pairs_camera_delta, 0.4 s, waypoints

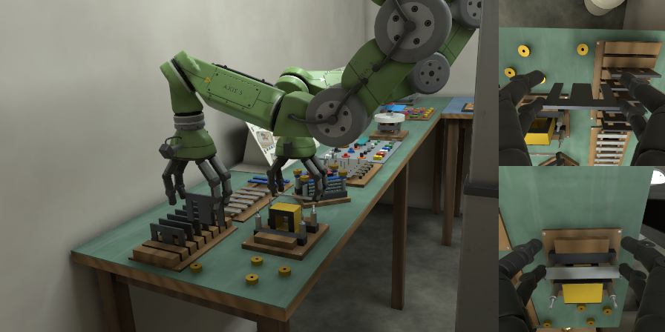R 118 63 1071, 7 96 28, 86 8 -50, 91, tips 18 -54 146, 18 53 147, -18 55 146, -18 -54 146. L -106 68 906, 7 96 28, -86 -8 50, 89, tips 18 53 147, 18 -53 147, -18 -54 147, -18 54 146. Base. Camera 464, -7 -96 -28

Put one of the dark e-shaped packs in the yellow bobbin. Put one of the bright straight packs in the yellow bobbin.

R: position x=+3 y=+48 z=+15 rotation rx=+0.0 ry=+0.0 rz=+0.1 grip=+9 thumb thumb_x=+0 thumb_y=-6 thumb_z=+0 index index_x=+0 index_y=+7 index_z=+0 middle middle_x=+0 middle_y=-1 middle_z=+1 ring ring_x=+0 ring_y=+0 ring_z=+1 | L: position x=+0 y=+0 z=+0 rotation rx=+0.1 ry=+0.0 rz=+0.1 grip=+1 thumb thumb_x=+0 thumb_y=+0 thumb_z=+0 index index_x=+0 index_y=+0 index_z=+0 middle middle_x=+0 middle_y=+10 middle_z=+0 ring ring_x=+0 ring_y=-11 ring_z=+0 | base forward=+0 left=+0 turn_left=+0.0
